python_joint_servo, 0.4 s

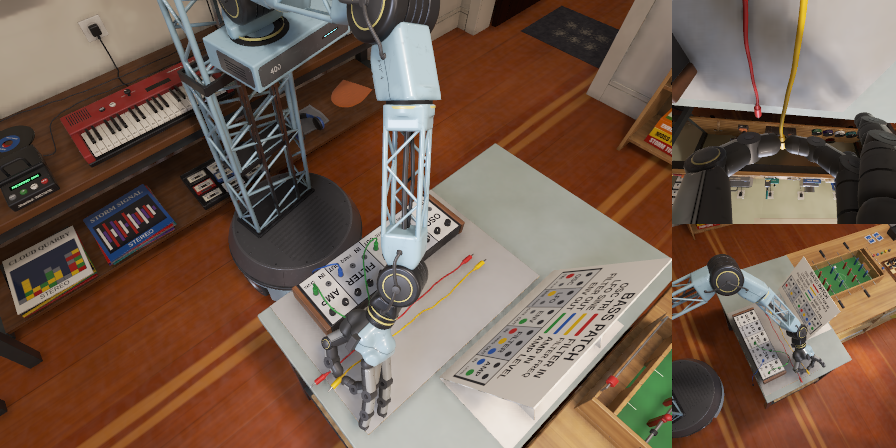R joints 6 70 -27 81 -29 27 17, 750 -468 875, -4 -62 -78, 100 -8 1, 4, tips 0 -16 159, 30 100 175, 0 11 161, -30 95 176. Torso joints 659. Base. Camera 941 -617 1787, -42 39 -82, 74 67 -6
arm.servo_j([0.103, 1.230, -0.468, 1.407, -0.513, 0.465, 0.295])
arm.gripper.move(0.004)
arm.move_thumb(0.000, -0.016, 0.159)
arm.move_index(0.030, 0.100, 0.175)
arm.move_middle(0.000, 0.011, 0.161)
arm.move_ring(-0.030, 0.095, 0.176)
torso.move(0.659)
base.move(0.000, 0.000, 0.000)

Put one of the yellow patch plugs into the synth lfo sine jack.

arm.servo_j([0.046, 1.109, -0.449, 1.430, -0.607, 0.638, 0.123])
arm.gripper.move(0.000)
arm.move_thumb(0.000, -0.002, 0.150)
arm.move_index(0.030, 0.098, 0.175)
arm.move_middle(0.000, -0.010, 0.147)
